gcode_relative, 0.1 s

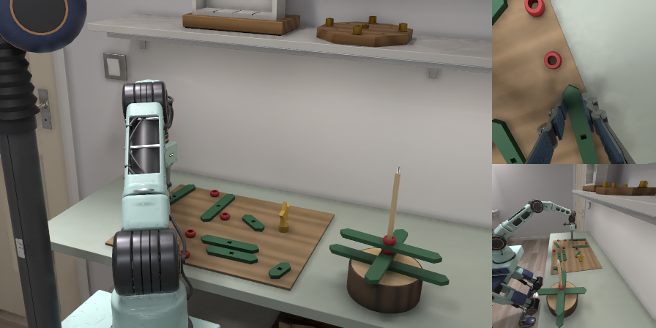R 590 324 31, 0 0 -100, 12 99 0, 29. Base. Camera -661 -467 746, 85 36 -38, 39 -92 2

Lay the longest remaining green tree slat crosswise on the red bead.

G91 G1 X-0.2 Y-0.5 Z4.0 A0.0 B0.0 C0.0 S19.6
